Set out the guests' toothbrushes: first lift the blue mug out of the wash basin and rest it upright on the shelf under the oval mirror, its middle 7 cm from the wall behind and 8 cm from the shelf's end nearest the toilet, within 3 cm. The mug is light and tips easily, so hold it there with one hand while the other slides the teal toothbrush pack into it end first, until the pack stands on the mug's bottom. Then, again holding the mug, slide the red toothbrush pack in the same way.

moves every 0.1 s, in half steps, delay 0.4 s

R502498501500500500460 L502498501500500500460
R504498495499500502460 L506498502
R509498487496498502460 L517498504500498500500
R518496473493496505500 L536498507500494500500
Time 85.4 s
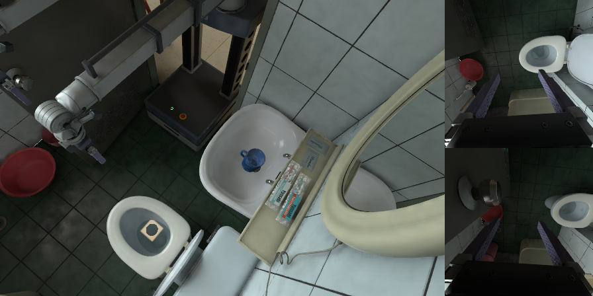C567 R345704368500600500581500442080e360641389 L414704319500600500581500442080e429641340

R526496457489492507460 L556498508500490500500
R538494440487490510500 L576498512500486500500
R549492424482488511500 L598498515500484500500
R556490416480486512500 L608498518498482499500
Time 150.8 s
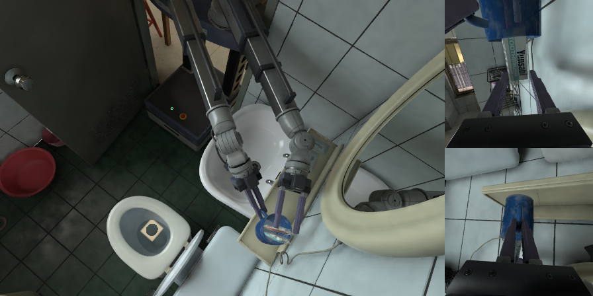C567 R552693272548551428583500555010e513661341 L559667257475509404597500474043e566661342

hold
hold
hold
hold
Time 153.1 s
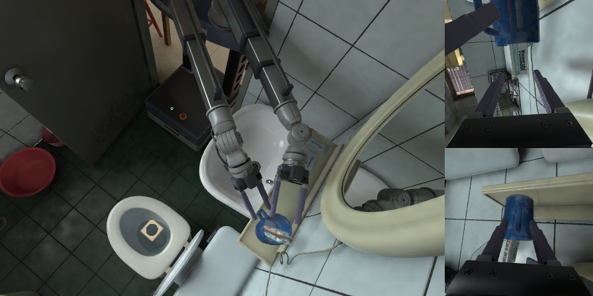C567 R552693272547551428583500555049e513661341 L559668266478511403597500478060e565661350

R452496575500494500500 L503496542
R452496572500494500500 L501496527500496500500
R463496555500494500500 L500498513
R476498537500496500500
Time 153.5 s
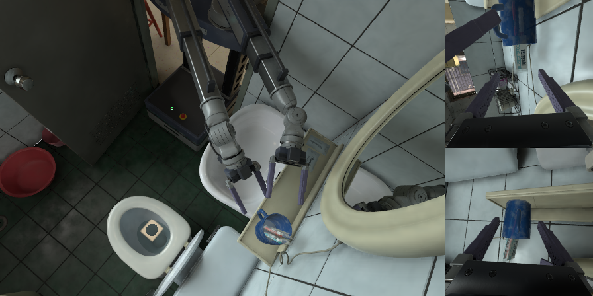C567 R546693280549551430582500557080e507661348 L561668278482511402598500482080e563661363

R486498520
hold
hold
hold
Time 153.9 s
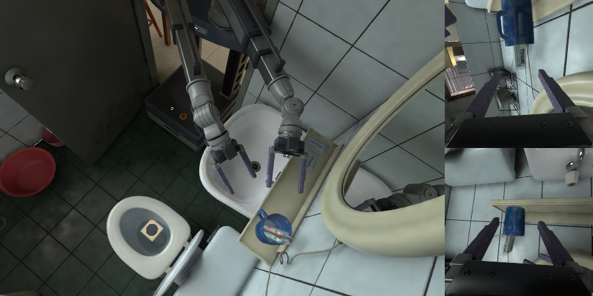C567 R537693295552551432579500561080e497661362 L561668285485511402599500485080e561661370

hold
hold
L497496500
hold
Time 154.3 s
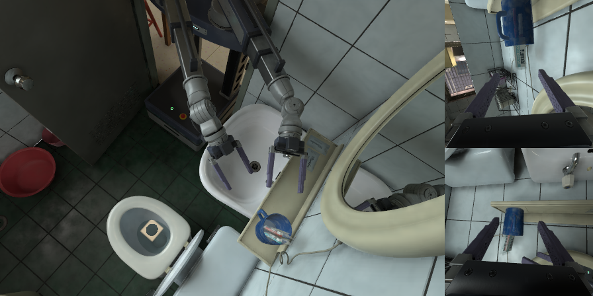C567 R535693297553551432579500561080e495661364 L561668285485511402599500485080e561661370

hold
hold
hold
hold
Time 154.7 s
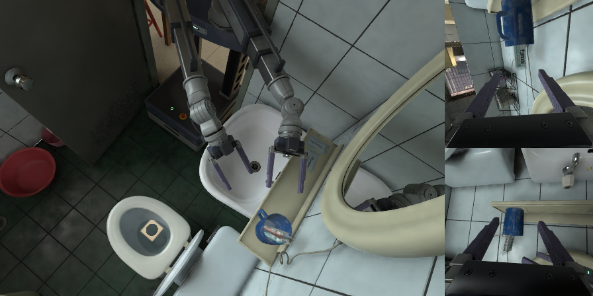C567 R535693297553551432579500561080e495661364 L561668285485511402599500485080e561661370

hold
hold
hold
hold
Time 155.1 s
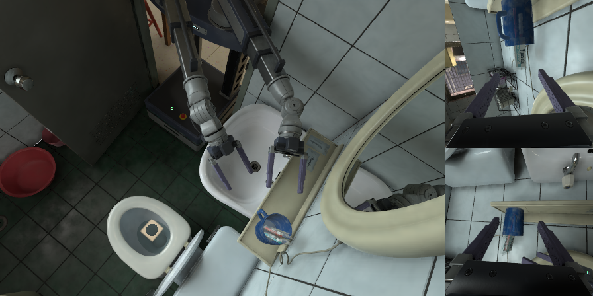C567 R535693297553551432579500561080e495661364 L561668285485511402599500485080e561661370

done
